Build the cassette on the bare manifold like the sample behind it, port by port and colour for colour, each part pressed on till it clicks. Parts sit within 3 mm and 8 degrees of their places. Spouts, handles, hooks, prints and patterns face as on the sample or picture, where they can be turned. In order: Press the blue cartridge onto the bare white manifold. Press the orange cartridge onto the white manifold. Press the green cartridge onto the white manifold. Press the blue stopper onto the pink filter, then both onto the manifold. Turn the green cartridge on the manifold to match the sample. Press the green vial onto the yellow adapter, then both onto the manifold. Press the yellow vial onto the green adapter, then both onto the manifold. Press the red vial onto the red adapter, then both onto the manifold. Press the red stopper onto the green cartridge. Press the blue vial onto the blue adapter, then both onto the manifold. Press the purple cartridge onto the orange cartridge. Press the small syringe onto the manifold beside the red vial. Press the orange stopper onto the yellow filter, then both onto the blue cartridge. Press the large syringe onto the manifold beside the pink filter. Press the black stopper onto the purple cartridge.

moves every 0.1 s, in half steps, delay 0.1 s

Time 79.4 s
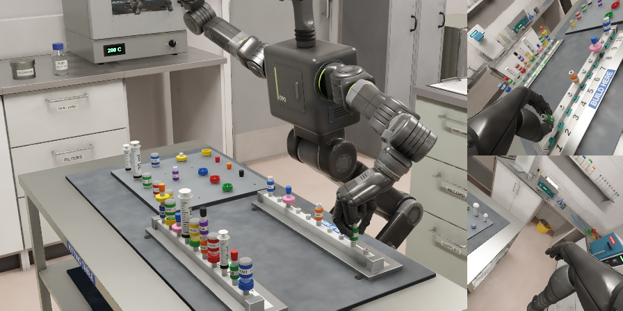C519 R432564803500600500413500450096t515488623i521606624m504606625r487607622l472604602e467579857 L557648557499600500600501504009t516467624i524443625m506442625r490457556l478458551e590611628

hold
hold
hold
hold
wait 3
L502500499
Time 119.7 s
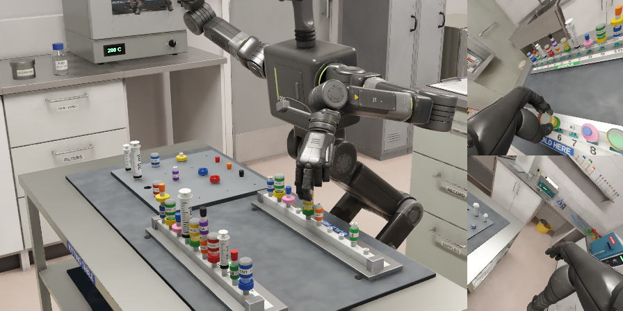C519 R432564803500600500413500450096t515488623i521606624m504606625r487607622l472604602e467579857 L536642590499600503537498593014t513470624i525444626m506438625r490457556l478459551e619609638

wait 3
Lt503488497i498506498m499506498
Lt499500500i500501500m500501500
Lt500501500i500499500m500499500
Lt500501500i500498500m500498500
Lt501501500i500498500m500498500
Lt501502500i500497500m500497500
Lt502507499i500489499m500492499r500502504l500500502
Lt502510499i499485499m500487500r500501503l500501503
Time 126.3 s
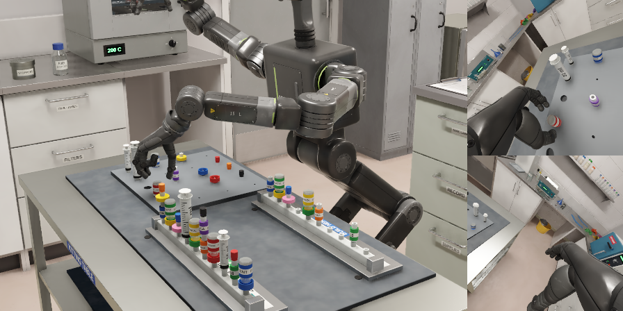C519 R432564804500600500413500450096t515488623i521606624m504606625r487607622l472604602e467579858 L446649644500600500596500473042t515481624i524425625m506425625r490460566l478460559e546610635

L500528500t500496500i500504500m500505500
L502522499t500496500i500504500m500505500
L502512499t500496500i500504500m500505500
Lt500496500i500504500m500505500
Lt500496500i500504500m500505500
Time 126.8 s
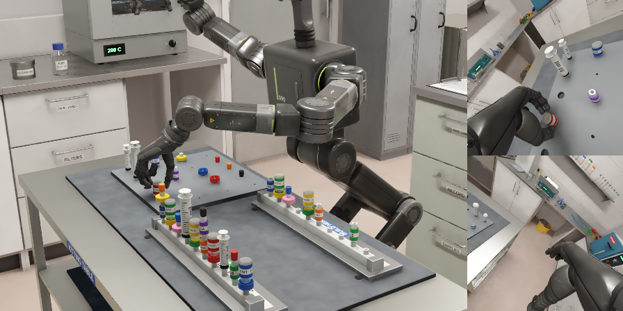C519 R432564804500600500413500450096t515488623i521606624m504606625r487607622l472604602e467579858 L446655644500600500596500473028t515475624i524431625m506433625r490460566l478460559e546613635

L503498501t500496500i500504500m500505500
Lt500496500i500504500m500505500
Lt500496500i500504500m500505500
Lt500501500i500504501m500500499
Li500504500m500499499
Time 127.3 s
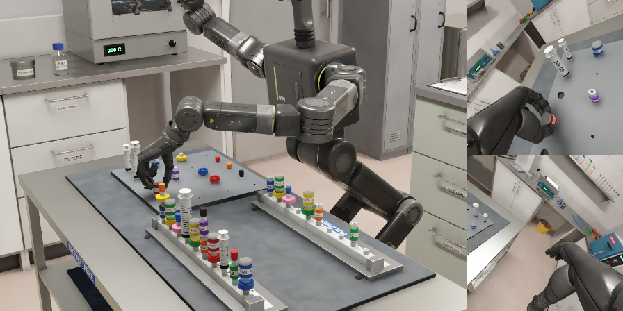C519 R432564804500600500413500450096t515488623i521606624m504606625r487607622l472604602e467579858 L446655644500600500596500473019t515471625i524437625m506438626r490460566l478460559e546613635

L502492499i500505500
L502482499t500494498i499502499m500502499
L506468504500494500500t501484496i499505498m500506498r500499498l501500498
L515454508500484500500t502484496r500500497
L533448517499474503500t502484496i499508498m499507498r500500497l501500497
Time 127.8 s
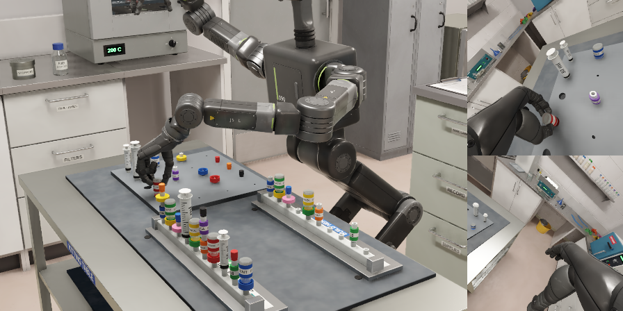C519 R431564804500600500413500450096t515488623i521606624m504606625r487607622l472604602e467579858 L446652644500600500597500475017t514471624i524439625m507438625r490460565l478460559e546611635

L554454526501468502500t502482495i498510497m499509497r500500497e557466480
L570466536501464502500t503480494i497512496m499511496r500500497l500500498
L577476541500464500500t503477492i497513495m500512495r500500497l500500498
L576486542500464500500t503475490i497514494m500512494r500500497l500499498
L576490542502464499500t504473490m499513494l500499498
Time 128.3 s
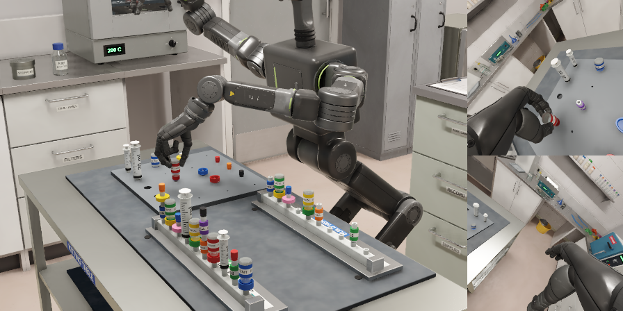C519 R432564804500600500413500450096t515488623i521606624m504606625r487607622l472604602e467579858 L461642652499600499600501505015t515469624i524440625m506439625r490460560l479460555e562604630

L576496542502462499500r500499498l500499498
L576502542500464500500i498514495r500499498l500499498
L567508540500468500500e525494496
L557512532500474500500e515496499
L540516520502480499500r499499499l500499499e509498500
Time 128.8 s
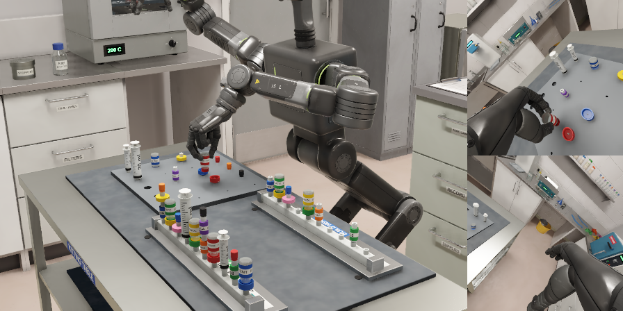C519 R432564804500600500413500450096t515488623i521606624m504606625r487607622l472604602e467579857 L479643663498600499594502535015t515469624i524440625m505440625r491459557l478459552e570603629

L522516511
L510514506502496499500t502477491i498512495m500511495r499499499
Lt502482494i498510497m500508496r500498499
hold
hold
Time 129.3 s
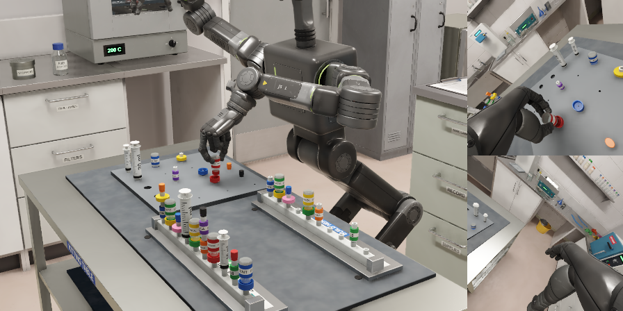C519 R432564804500600500413500450096t515488623i521606624m504606625r487607622l472604602e467579858 L483646665498600500591502542015t515469624i524440625m505439625r490457556l478458551e571603628

L502498499m500509496
hold
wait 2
L499502498
L496506497
L496508497502500499500
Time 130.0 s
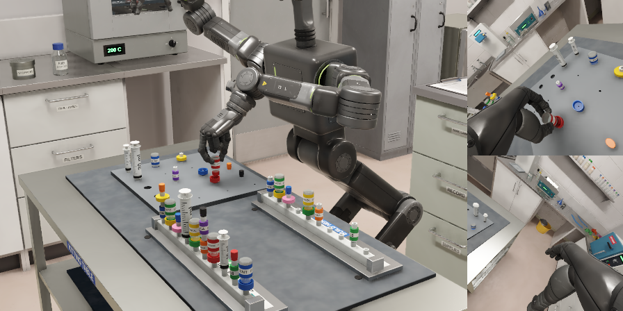C519 R432564804500600500413500450096t515488623i521606624m504606625r487607622l472604602e467579858 L482646665498600500591502541015t515469624i523439626m505439625r490457556l478458551e571604628

L499508498
L502510499
L502512499
L502508499t501482494i499511496
hold
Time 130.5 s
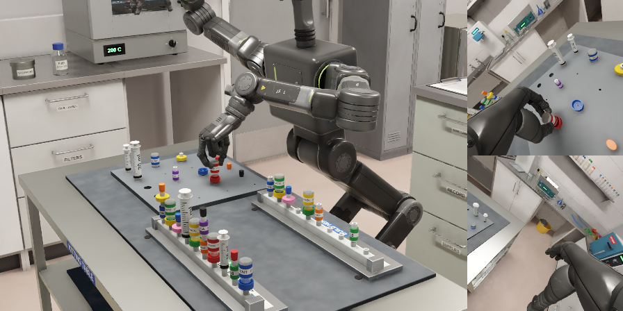C519 R432564804500600500413500450096t515488623i521606624m504606625r487607622l472604602e467579858 L482649664499600500591501541015t515469624i524440626m505439625r490457556l478458551e571605628

hold
L503510501
L504520500
L504526500501500497500t502480493m500510495
L505530497t503477492i497511496m500511495
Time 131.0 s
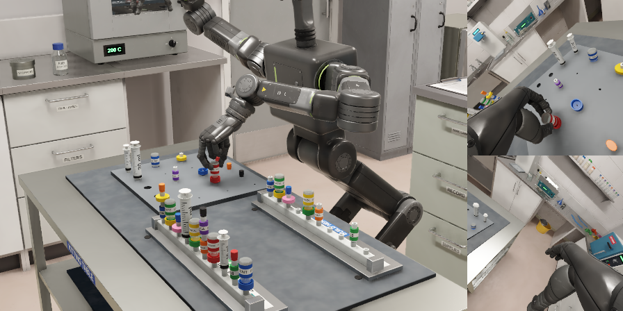C519 R432564804500600500413500450096t515488623i521606624m504606625r487607622l472604602e467579858 L482650665498600500591502541015t514470624i524441625m506440624r490457556l478458551e571606628

L504528498502500495500t503474491i497512496m500512495
Lt504472489i497512495
hold
hold
hold
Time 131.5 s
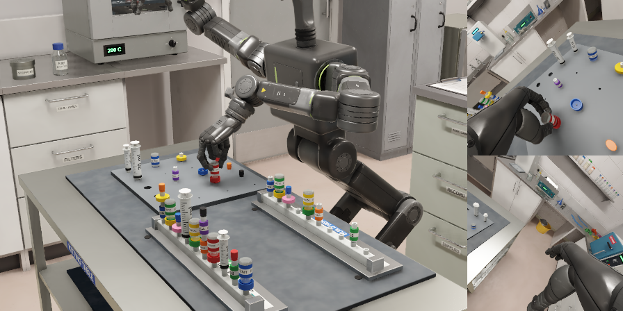C519 R432564804500600500413500450096t515488623i521606624m504606625r487607622l472604602e467579858 L482651664498600500591501541014t514469623i524440625m506439624r490457556l478458551e571606628

L504512498501500497500
L502500499500500500500
L502498499
L502500499
hold
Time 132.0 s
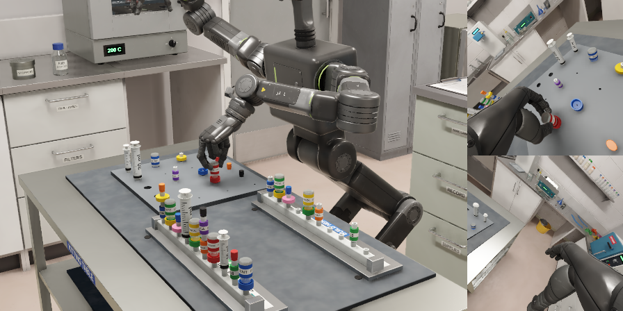C519 R432564804500600500413500450096t515488623i521606624m504606625r487607622l472604602e467579858 L482650664498600500591501541015t514469623i524440625m506439625r490457556l478458551e571606628

hold
hold
L502488499
L503472496
L513450482501496502500t504477492i498512496m499511495
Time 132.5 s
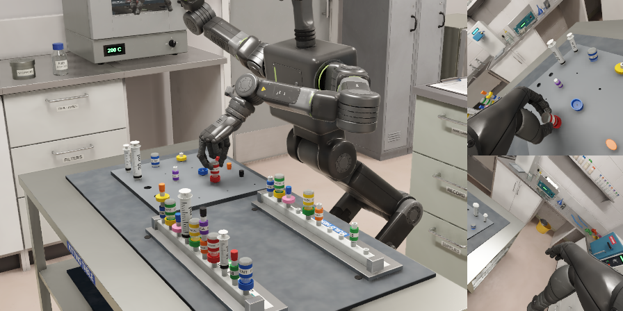C519 R432564804500600500413500450096t515488623i521606624m504606625r487607622l472604602e467579858 L482648664499600500591501541015t514469624i524440625m506439625r490457556l478458551e571605628

L528436463500494500500t503481494i499509497m499509496e544472498
L545432439500492500500
L557438422500492500500i498510497
L564448411500492500500
L565454408500492500500
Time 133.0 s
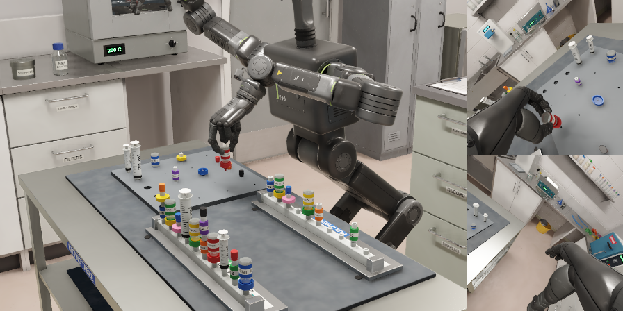C519 R432564804500600500413500450096t515488623i521606624m504606625r487607622l472604602e467579858 L492634651498600500589502546015t514469624i524439625m505439625r490457556l478458551e583601628

L565460408500492500500
L565462408500492500500
L567468407500492500500
L568472405500492500500
L568476405500492500500
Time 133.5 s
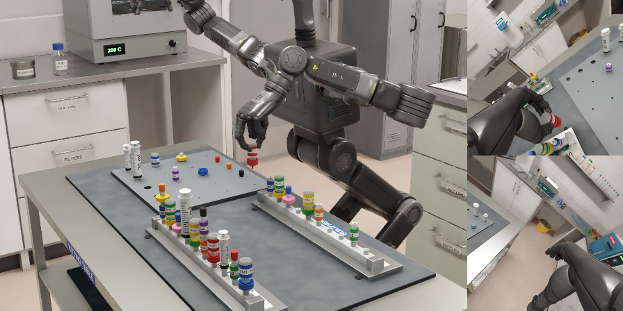C519 R432564804500600500413500450096t515488623i521606624m504606625r487607622l472604602e467579858 L509625627498600501585502553015t514469624i524439625m505439625r490457556l478458551e603604632

L566478405499492498500
L566482405499492498500t503479493i498512496m500510496
L566486405500494500500t503476491i498513495m500511495
L568492405498492501500t503473490i497514495m500513495
L569496402498492501500
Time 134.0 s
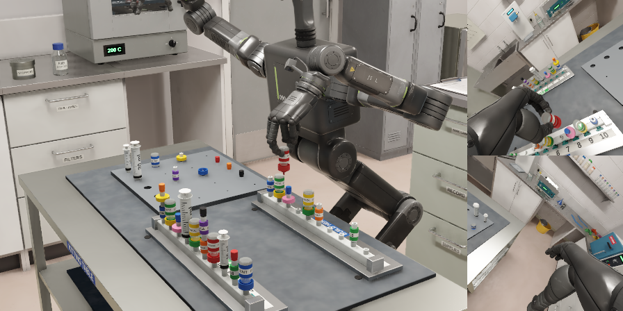C519 R432564804500600500413500450096t515488623i521606624m504606625r487607622l472604602e467579858 L528620600498600501581501559014t514469624i524440625m506439625r490457556l478458551e615607636

L567504403500492500500
L566514405500492500500
L563532412499492498500
L555548423497492499500e513510504
L536562448497494499500e514512506
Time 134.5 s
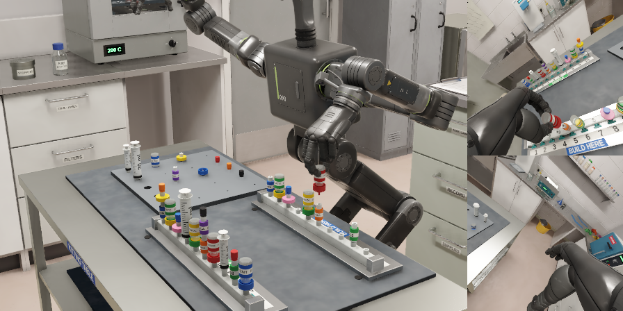C519 R432564803500600500413500450096t515488623i521606624m504606625r487607622l472604602e467579858 L544627577498600501577501564014t514468624i523439626m506439625r490457556l478458551e619608638

L519564472498494501500e518512509
L506550490e515506508
L502532499t502481494i499511496m500509496e511504503
L499514503t502482494
hold
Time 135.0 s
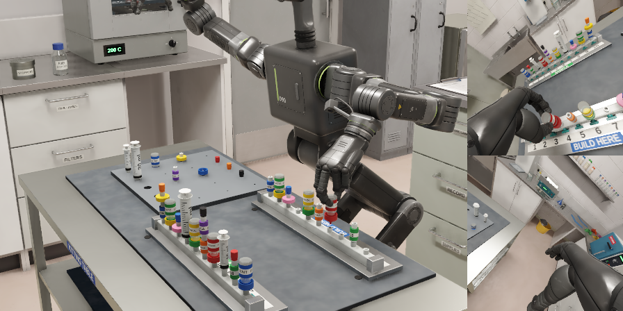C519 R432563803500600500413500450096t515488623i521606624m504606625r487607622l472604602e467579857 L547638573497600500575502566015t514469624i524440625m506439625r490457556l478458551e622610640

Li498510497
hold
hold
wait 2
L496498502
L495498503
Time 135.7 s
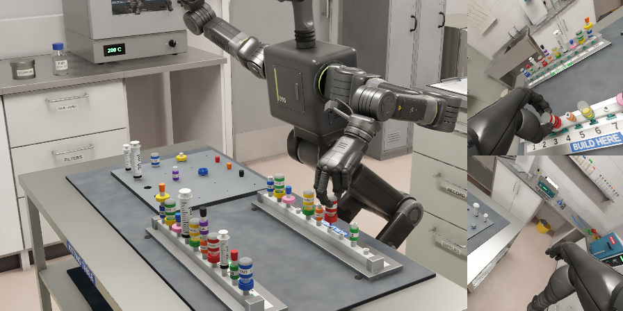C519 R432564803500600500413500450096t515488623i521606624m504606625r487607622l472604602e467579857 L547638573497600500575502566015t514469624i524440626m506439625r490457556l478458551e622610640

hold
hold
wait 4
L501500502497494499500
L502504504497488499500
L502504504497490499500
